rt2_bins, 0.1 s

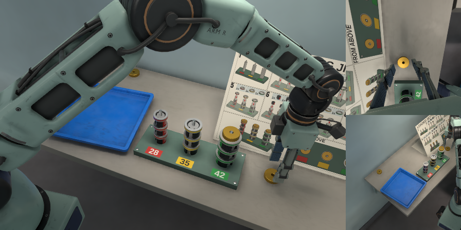R 350 -522 56, 0 -1 -100, -99 -10 1, 57. Base. Camera -133 -333 653, 70 14 -70, 22 -98 2

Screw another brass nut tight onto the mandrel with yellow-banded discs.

0 128 128 127 128 128 128 149 128 128 128
